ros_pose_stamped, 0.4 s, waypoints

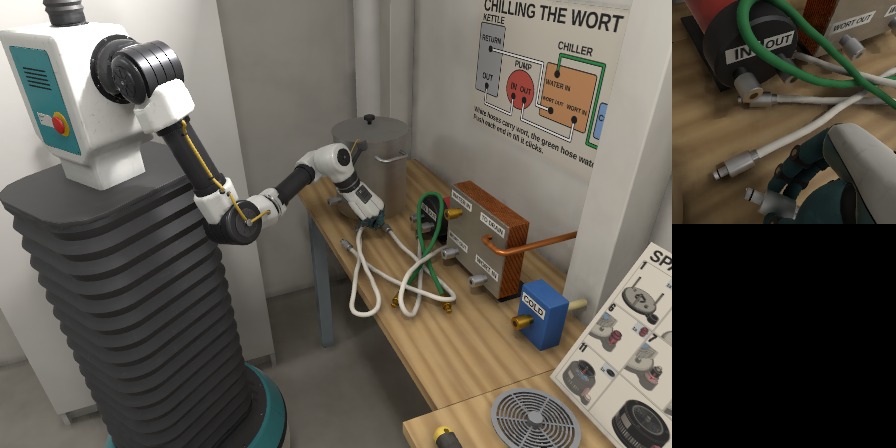R 446 -383 61, 34 27 -90, 0 -96 -28, 14, tips 14 31 124, 23 60 125, 5 60 125, -10 43 56, -22 42 51. Base. Camera -525 -976 726, 70 51 -51, 56 -83 -5
pose: {position: {x: 0.4457, y: -0.3835, z: 0.0609}, orientation: {x: -0.975, y: 0.024, z: -0.169, w: 0.141}}
gripper: {position: 0.0138}
thumb: {thumb_x: 0.0143, thumb_y: 0.0312, thumb_z: 0.1239}
index: {index_x: 0.0228, index_y: 0.0596, index_z: 0.1254}
middle: {middle_x: 0.0055, middle_y: 0.0604, middle_z: 0.1247}
ring: {ring_x: -0.0098, ring_y: 0.0432, ring_z: 0.0556}
little: {little_x: -0.0221, little_y: 0.0421, little_z: 0.0507}
base: {forward: 0.0000, left: 0.0000, turn_left: 0.000}

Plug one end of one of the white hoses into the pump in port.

pose: {position: {x: 0.4493, y: -0.4190, z: 0.0670}, orientation: {x: -0.939, y: 0.237, z: -0.175, w: 0.176}}
gripper: {position: 0.0005}
thumb: {thumb_x: 0.0180, thumb_y: 0.0566, thumb_z: 0.1143}
index: {index_x: 0.0209, index_y: 0.0456, index_z: 0.1203}
middle: {middle_x: 0.0052, middle_y: 0.0494, middle_z: 0.1198}
ring: {ring_x: -0.0099, ring_y: 0.0434, ring_z: 0.0554}
little: {little_x: -0.0218, little_y: 0.0422, little_z: 0.0508}
base: {forward: 0.0001, left: 0.0000, turn_left: 0.000}
